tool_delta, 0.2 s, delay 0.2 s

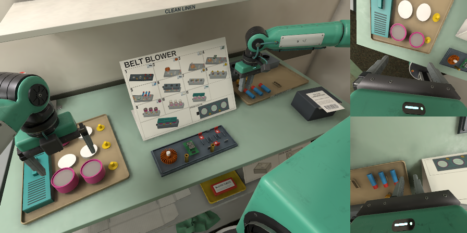R 275 530 703, 0 100 -1, -91 -1 -42, 26. L -287 423 288, 0 100 0, 85 0 52, 110. Base. Camera 610, -3 70 71, 100 4 0

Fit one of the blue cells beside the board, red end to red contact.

R477444526501500500500 L500500500 B500500500
